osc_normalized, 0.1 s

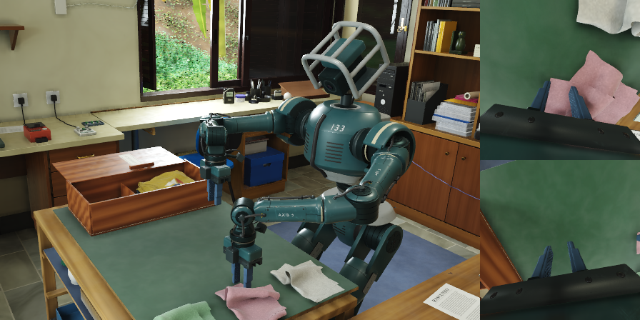R 478 -102 152, 1 1 -100, 0 100 1, 30. L 565 181 31, 0 2 -100, -6 100 2, 37. Base. Camera 1230 1089 764, -55 -77 -32, -82 57 3

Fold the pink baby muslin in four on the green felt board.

[0.000, 0.000, 0.000, 0.000, 0.000, 0.000, 0.46, 0.001, 0.000, -0.008, 0.000, 0.000, 0.000, 0.33, 0.000, 0.000, 0.000]
